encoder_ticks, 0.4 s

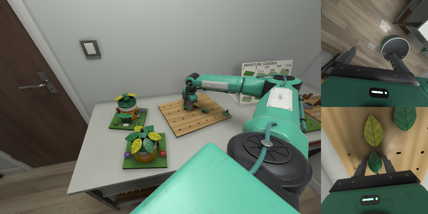R joints 72 83 -87 96 -94 76 -62, 492 -583 36, 0 0 -100, -97 26 0, 51. L joints 31 114 -18 121 115 -92 21, 359 502 314, 0 0 -100, 0 -100 0, 110. Torso joints 597. Base. Head -38 42. Camera 119 -52 595, 58 -46 -67, -61 -79 0
2873,2993,1057,3137,983,2907,1343,51,2401,3346,1842,3422,3360,1002,2287,110,597,0,0,2048,1616,2527

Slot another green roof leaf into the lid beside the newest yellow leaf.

2873,2993,1057,3136,983,2907,1343,30,2401,3346,1842,3422,3360,1002,2287,110,597,0,0,2048,1617,2527
